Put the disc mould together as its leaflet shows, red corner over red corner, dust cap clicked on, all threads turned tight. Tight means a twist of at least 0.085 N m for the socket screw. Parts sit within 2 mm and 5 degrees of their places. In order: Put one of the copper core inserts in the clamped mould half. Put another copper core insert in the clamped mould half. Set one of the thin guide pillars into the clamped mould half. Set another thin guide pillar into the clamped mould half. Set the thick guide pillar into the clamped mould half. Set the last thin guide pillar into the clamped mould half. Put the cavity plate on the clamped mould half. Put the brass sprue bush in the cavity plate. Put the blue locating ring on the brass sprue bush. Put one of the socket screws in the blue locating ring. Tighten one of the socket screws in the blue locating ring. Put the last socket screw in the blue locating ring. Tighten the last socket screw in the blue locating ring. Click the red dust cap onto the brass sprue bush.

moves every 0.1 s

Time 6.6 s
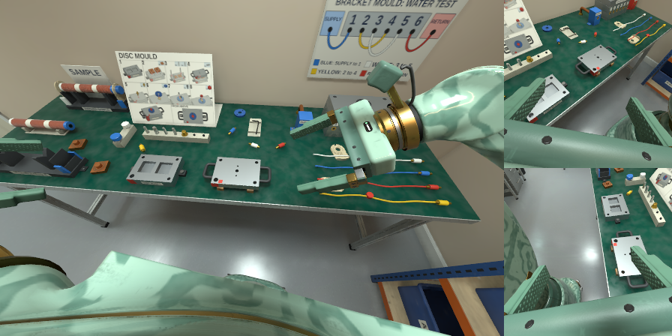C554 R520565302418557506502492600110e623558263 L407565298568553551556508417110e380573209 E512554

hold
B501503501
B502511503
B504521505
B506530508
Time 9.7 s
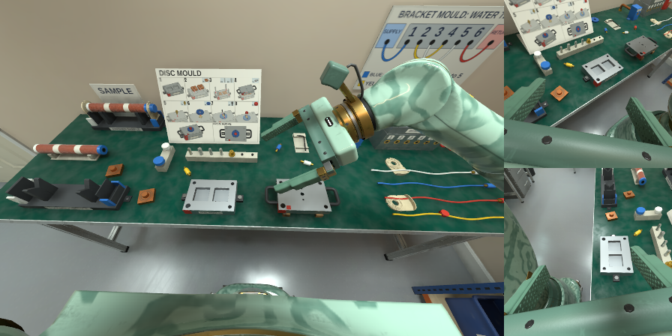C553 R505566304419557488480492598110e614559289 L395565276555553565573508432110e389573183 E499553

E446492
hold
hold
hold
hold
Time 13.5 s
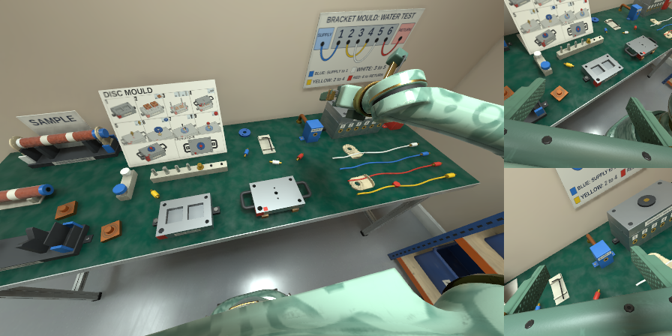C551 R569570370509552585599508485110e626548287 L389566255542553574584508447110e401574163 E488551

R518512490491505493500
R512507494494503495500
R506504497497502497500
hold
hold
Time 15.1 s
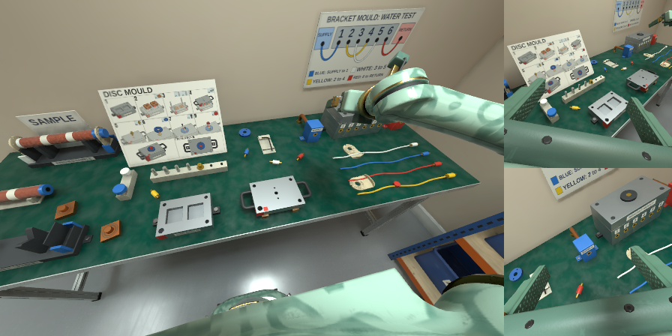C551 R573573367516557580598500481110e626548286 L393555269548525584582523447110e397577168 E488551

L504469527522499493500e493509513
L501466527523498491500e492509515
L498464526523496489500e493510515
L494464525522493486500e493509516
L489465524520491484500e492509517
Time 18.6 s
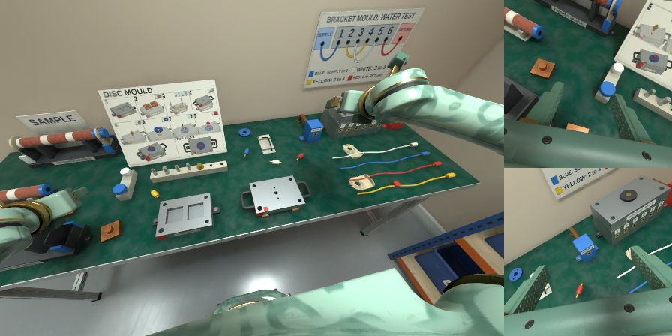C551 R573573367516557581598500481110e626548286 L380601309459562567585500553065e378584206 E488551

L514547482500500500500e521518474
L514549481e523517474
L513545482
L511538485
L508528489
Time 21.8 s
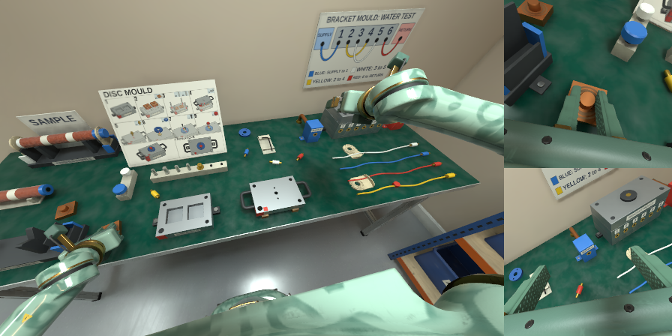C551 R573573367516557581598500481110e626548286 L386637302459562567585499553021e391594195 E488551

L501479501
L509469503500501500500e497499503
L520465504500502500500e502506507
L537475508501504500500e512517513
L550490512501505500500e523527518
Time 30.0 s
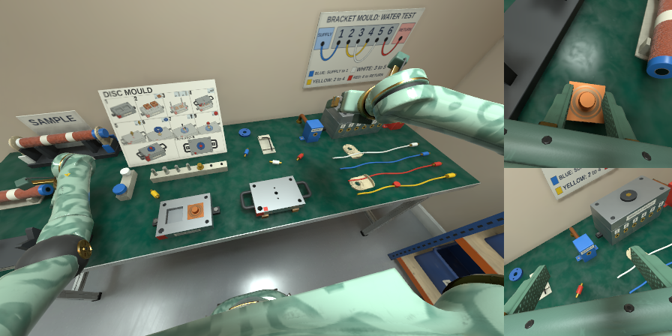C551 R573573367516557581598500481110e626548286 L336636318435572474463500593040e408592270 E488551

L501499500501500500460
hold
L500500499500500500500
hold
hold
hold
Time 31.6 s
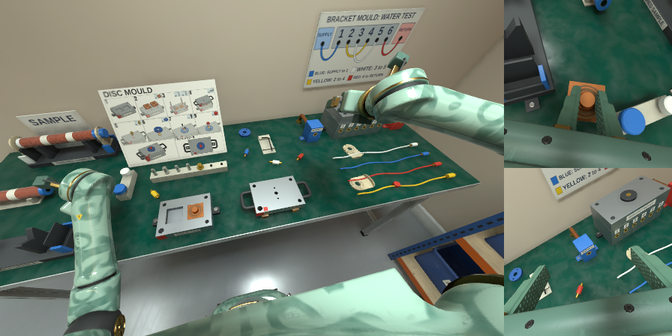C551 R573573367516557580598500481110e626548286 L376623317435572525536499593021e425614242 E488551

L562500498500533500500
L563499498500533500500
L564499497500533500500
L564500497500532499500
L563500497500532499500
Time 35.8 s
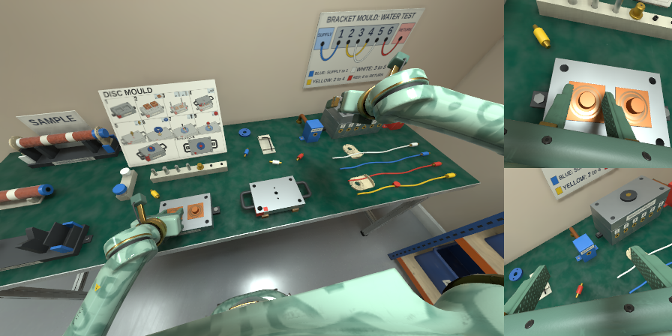C551 R573573367516557581598500481110e626548286 L437631313492571570599500512040e415613211 E488551

L497483503500499500487
L487486517502498500500
L476492531504498501500
L468495540506498501500e485495525
L465495543507498501500e486494526
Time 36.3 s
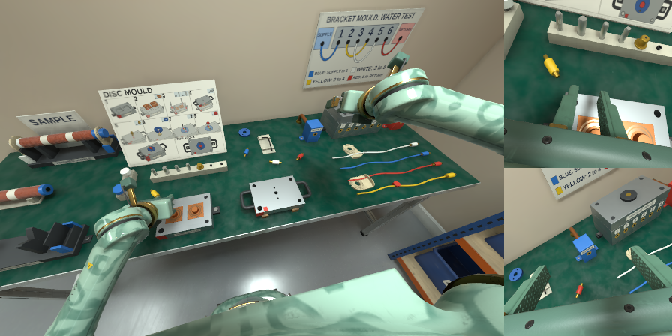C551 R573573367516557581598500481110e626548286 L428626325490568573599500515027e411613220 E488551

L464495544507497501500e486493527
L465495543506497501500e487492528
L468496538506498501500e490492525
L473496532505498501500
L480497523504498501500
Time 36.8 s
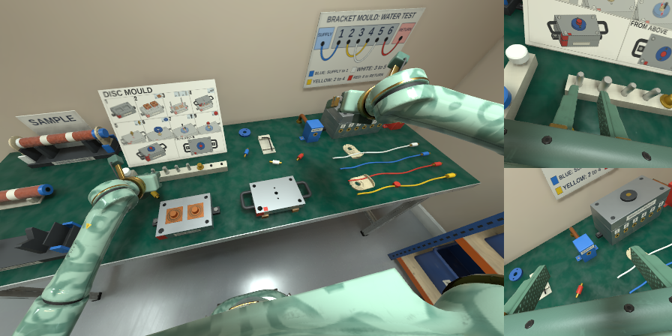C551 R573573367516557581598500481110e626548286 L411623347485560579598499519027e405609234 E488551

L487498515503499501500
L493499507
hold
hold
hold
L500500500
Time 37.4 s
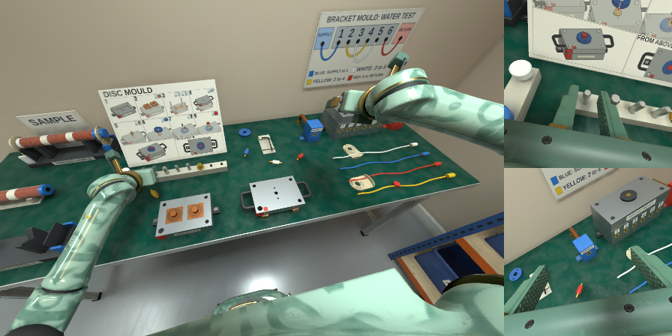C551 R573573367516557581598500481110e626548286 L407623351484557580598500520027e404607237 E488551

L500501501
L500504505
L499507509
L499508509
L499508506
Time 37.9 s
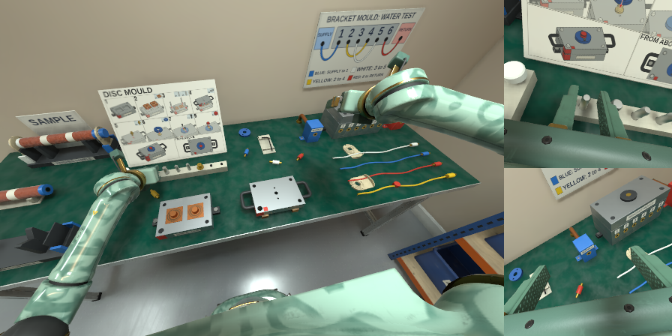C551 R573573367516557581598500481110e626548286 L407626354484557580598500520027e405607239 E488551

L499507504
L499505503501499500500
L499503502
L500501500500500500500
hold
hold
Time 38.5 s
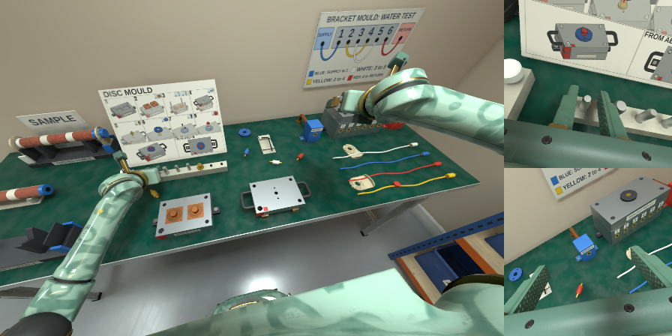C551 R573573367516557581598500481110e626548286 L407628356483557580598500520027e405607240 E488551

L500499500500500500481
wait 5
L500499499500500500490
hold
hold
L500500500
hold
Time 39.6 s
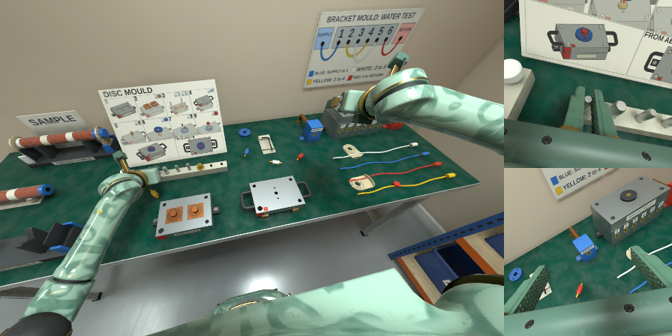C551 R573573367516557581598500481110e626548286 L407628356483557580598500521011e405607240 E488551

hold
L500491500
L500483500
L501477498e500499503
L503476494
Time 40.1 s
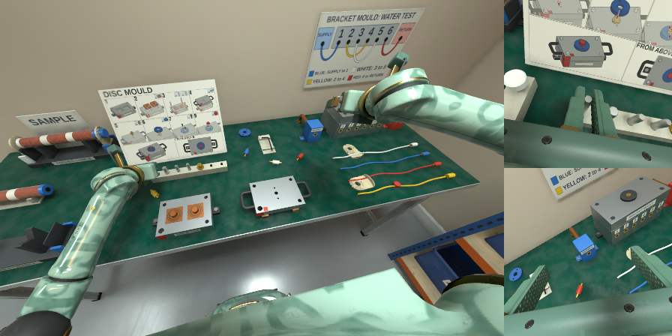C551 R573573367516557581598500481110e626548286 L407621355483557580598500520011e405607241 E488551

L512484480
L521493464
L527498454e510512463
L529500451e513512460
L527501455e513509462
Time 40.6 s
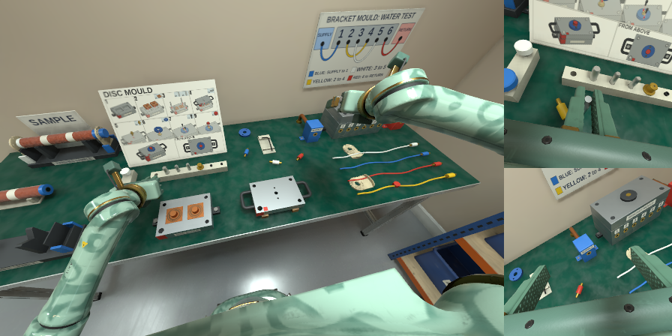C551 R573573367516557581598500481110e626548286 L419618334483557581598500520011e408611226 E488551

L524502460e512506466
L518504471e509503474
L511506482e505501483
L505505492e502500491
Le501500497
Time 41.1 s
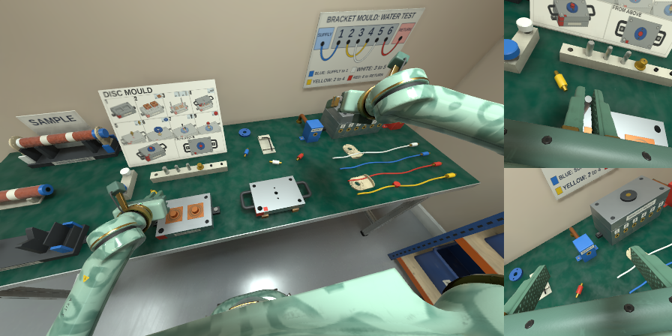C551 R573573367516557581598500481110e626548286 L426620323483557580598499521011e412613214 E488551

L500501499499501500500
L500500499
L500499500500500500500
hold
hold
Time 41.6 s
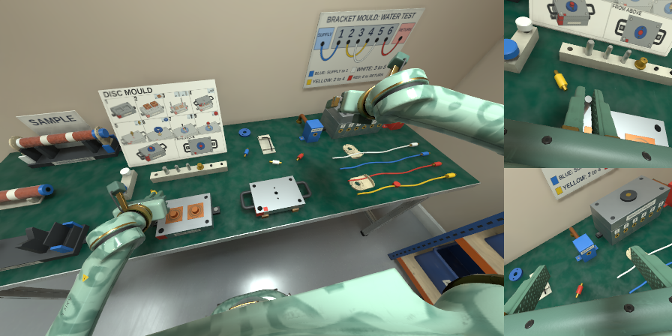C551 R573573367516557581598500481110e626548286 L426620323484557580598499520011e412613214 E488551

L500502499
L500504500501500499500
L500505500
L500505500
L500505500
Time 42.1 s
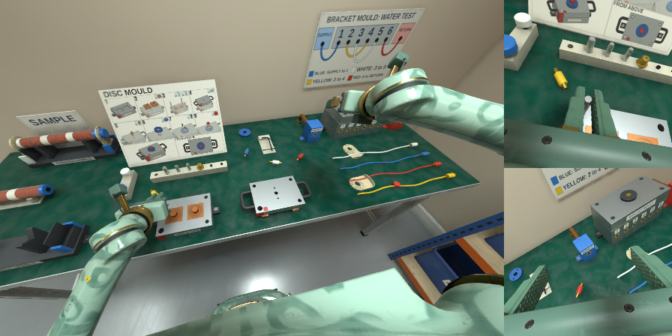C551 R573573367516557581598500481110e626548286 L426622323484557581598499520011e411612213 E488551

L500505500
L500505500
L500505500
L501505500
L501505500
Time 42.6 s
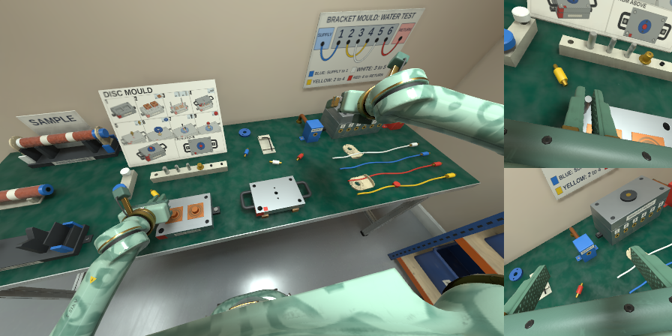C551 R573573367516557581598500481110e626548286 L426625323484557581598499520011e411612212 E488551

L500505500
L500505500
L500505500
L500504500
L501502500
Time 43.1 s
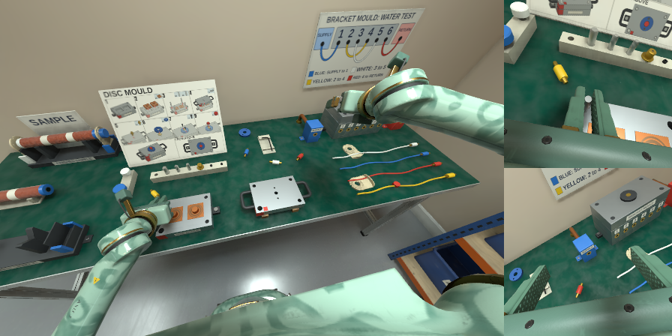C551 R573573367516557581598500481110e626548287 L426627323484557581598499520011e411612212 E488551

hold
hold
L500501500499501499516
hold
L500500500500500500500
hold
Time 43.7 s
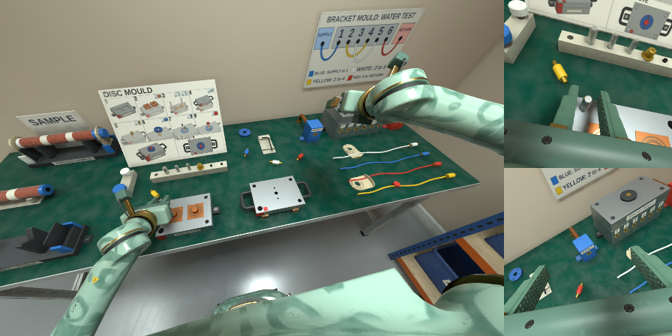C551 R573573367516557581598500481110e626548286 L426628323485557581598498520027e411612212 E488551

hold
L500499500
hold
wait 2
L500490500e503502502
L501483502
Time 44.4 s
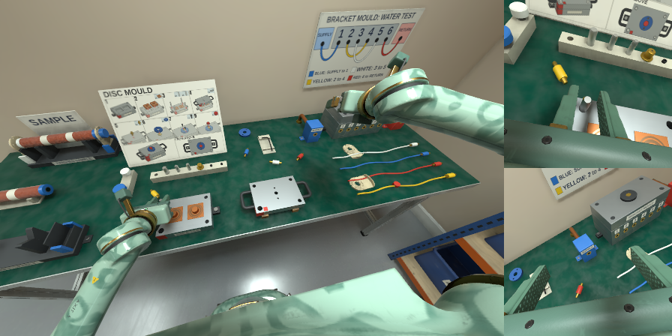C551 R573573367516557581598500481110e626548286 L426626323485557581598498520027e411612212 E488551

L506485516
L512491533
L517498547
L520502553500500501500e525503552
L519502550
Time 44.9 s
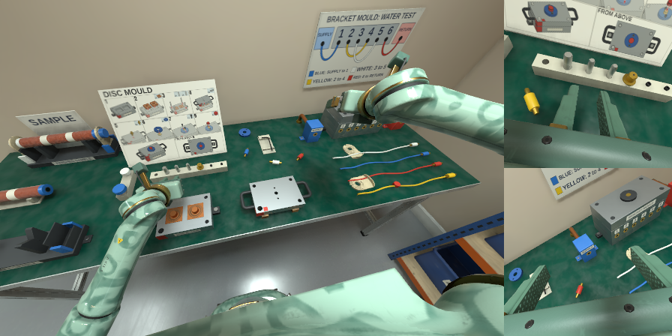C551 R573573367516557580598500481110e626548286 L432622339484557581598499520027e419615232 E488551

L517501543
L513501532500500500500
L509501521
L504500510
L501499503
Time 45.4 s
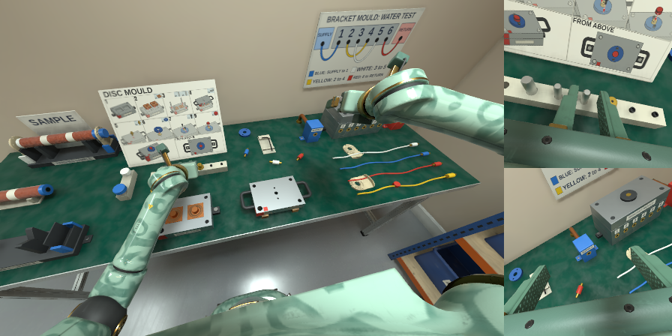C551 R573573367516557581598500481110e626548286 L439623358484557580598500520027e425612247 E488551

hold
hold
L498504504
L497508508500499500500
L498509508
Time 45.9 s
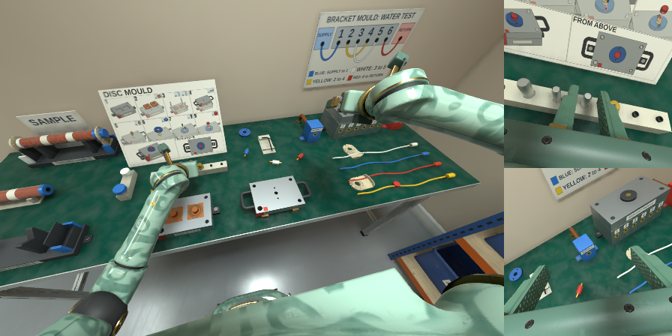C551 R573573367516557581598500481110e626548286 L438625360483557580598500521027e425612249 E488551

L499507506
L499506504
L499505503
L500503501
L500501500
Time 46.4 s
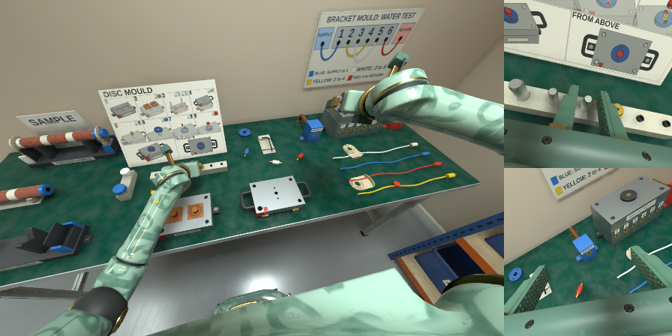C551 R573573367516557581598500481110e626548286 L438628362483557580598500521027e425611250 E488551

hold
L500499500500500500481
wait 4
L500499499500500500490
hold
hold
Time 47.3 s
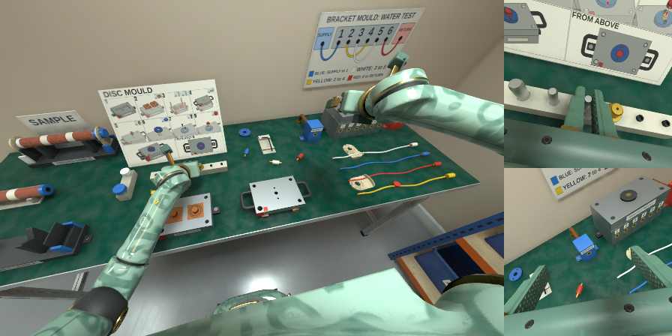C551 R573573367516557581598500481110e626548286 L438628362483557580598500521011e425611250 E488551

L499492500
L500483500
L501477498
L504475494500501500500
L515484480500503500500e506507487
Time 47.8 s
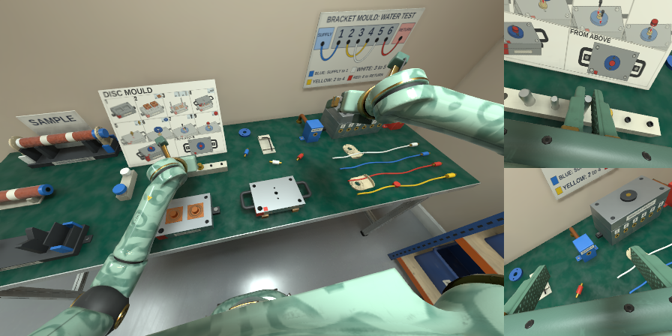C551 R573573367516557581598500481110e626548286 L439618360484557581598500520011e425611251 E488551

L525494464500506500500e508512473
L531499455500507500500
L533500453500507500500
L532501455500507500500
L529501460499507500500
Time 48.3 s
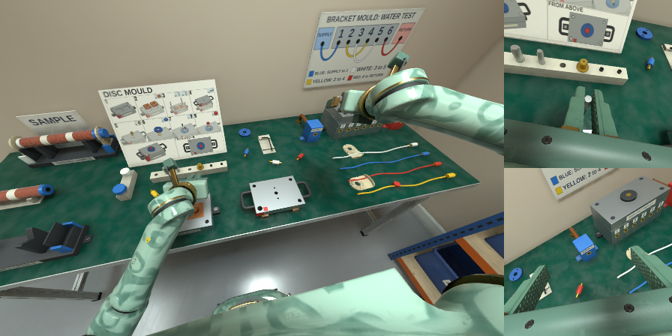C551 R573573367516557581598500481110e626548286 L456618336494557582600500507011e428617234 E488551

L521504471499505500500
L513506482500503500500
L506505491
Le503501496
hold
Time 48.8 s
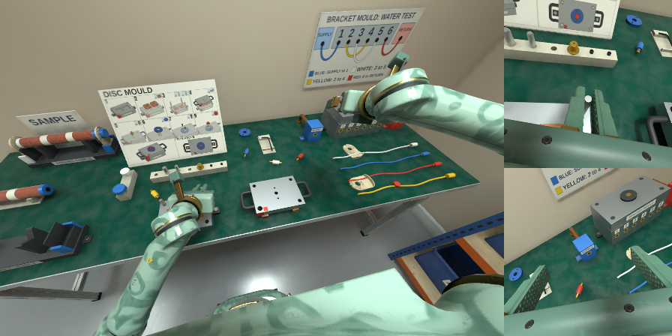C551 R573573367516557581598500481110e626548286 L460619329498557582600500503011e429618227 E488551

L500499500
hold
hold
L500500500
L500502500
L500504500
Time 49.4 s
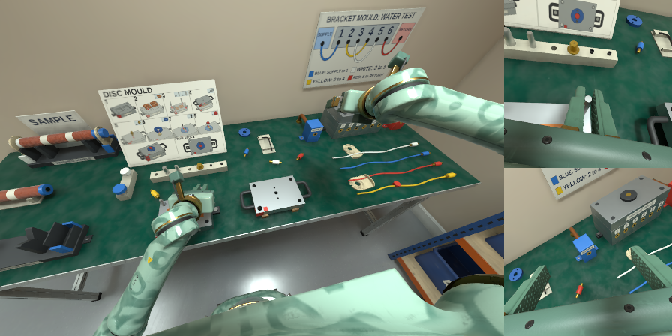C551 R573573367516557581598500481110e626548286 L460620330498557582600500503011e429618226 E488551

L500505500
L500505500
L500505500
L500505500
L500505499
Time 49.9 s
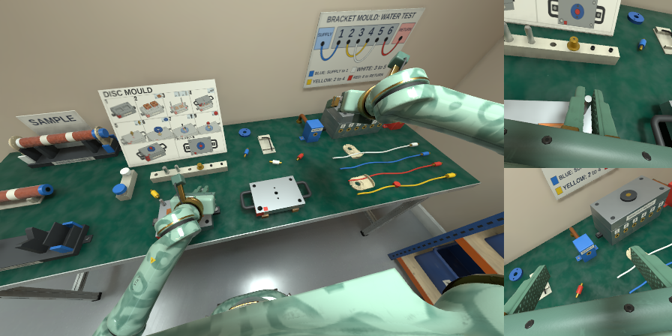C551 R573573367516557581598500481110e626548286 L460623330498557582600500503011e428617226 E488551

L500505499
L499505500
L500505500
L500505500
L500505500
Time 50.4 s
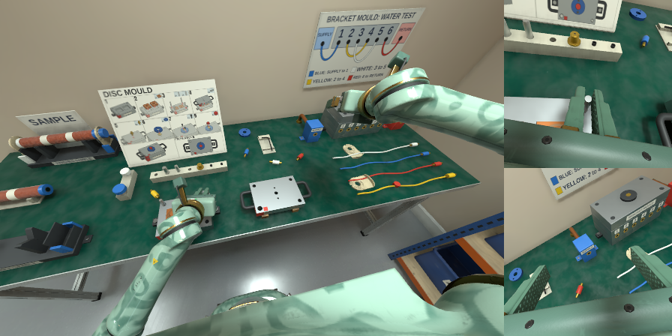C551 R573573367516557581598500481110e626548286 L460626330498557582600500503011e427617225 E488551

L500504499
L500504499
hold
L500502500
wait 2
L500501500499500500516
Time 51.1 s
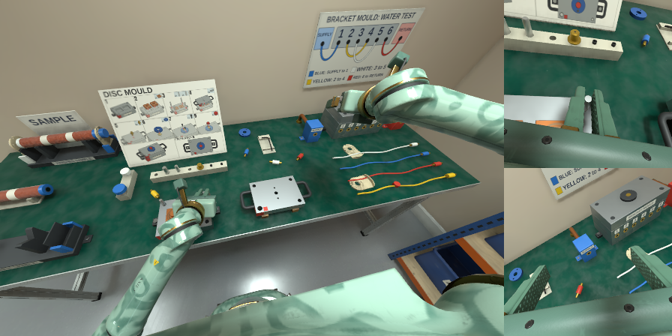C551 R573573367516557581598500481110e626548286 L460627330498557582600500503011e427617225 E488551

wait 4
L500499500
hold
hold
hold
L500491499
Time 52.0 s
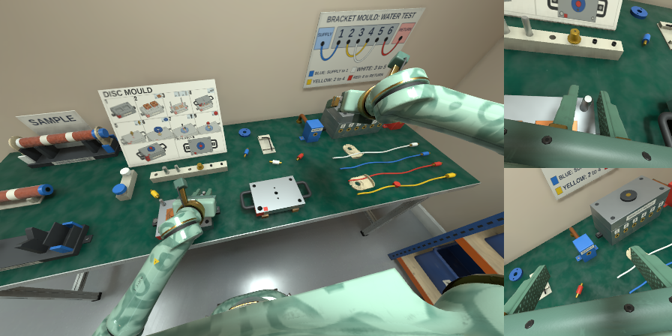C551 R573573367516557581598500481110e626548286 L460627330498558582600500503027e427617225 E488551

L497483501500500500504
L486485508500499500500
L472491516499497500500
L458496523499495500500e487495515
L451500526498494499500
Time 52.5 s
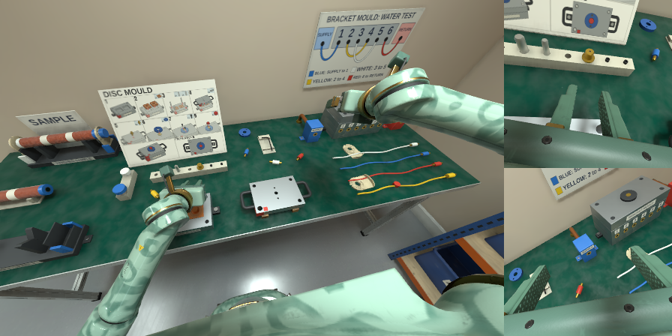C551 R573573367516557581598500481110e626548286 L449622336494559581600500507031e423616231 E488551

L448502528498494499500
L447502528499494500500
L453502524499494500500
L460501521499495500500
L471501515499496500500e492494512
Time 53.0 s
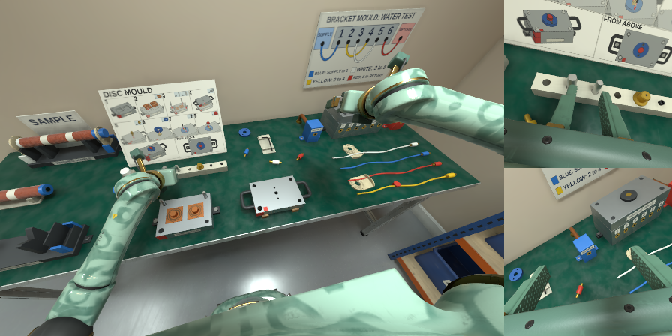C551 R573573367516557581598500481110e626548286 L423623351486561578598500518031e412610241 E488551

L481500510e497496508
L490500505
hold
hold
hold
hold
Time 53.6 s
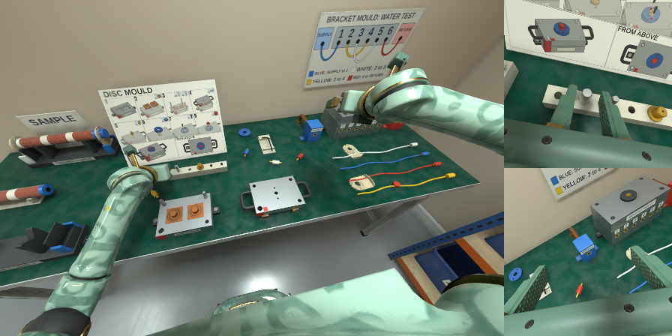C551 R573573367516557581598500481110e626548286 L418623354485561577598500520031e411609243 E488551

hold
hold
L501500499
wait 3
L498503505500499500500
L497507509
L498507508
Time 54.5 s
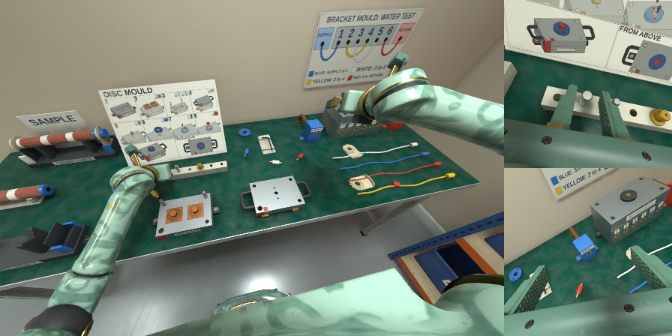C551 R573573367516557581598500481110e626548286 L417625356484561577598500521031e412609244 E488551

L499507506
L499506504
L499504503
L499503502
hold
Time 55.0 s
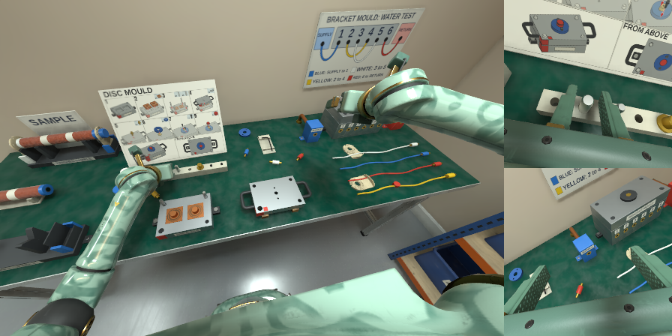C551 R573573367516557581598500481110e626548286 L417628358484561577598500520031e412609246 E488551

hold
L500499499500499500479
hold
L501499499500500500500
hold
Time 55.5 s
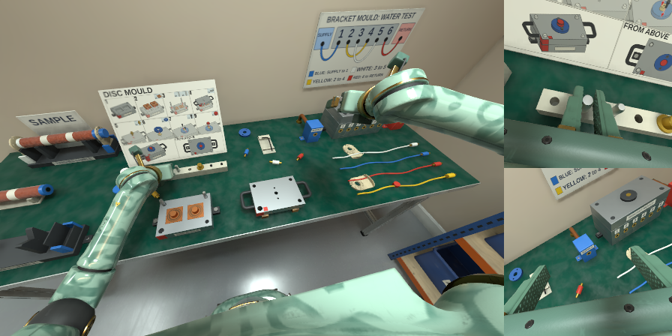C551 R573573367516557581598500481110e626548286 L417628358484561577598500521015e412609246 E488551

hold
hold
L500491500500500500490
L500482500
L500474500
L500470498
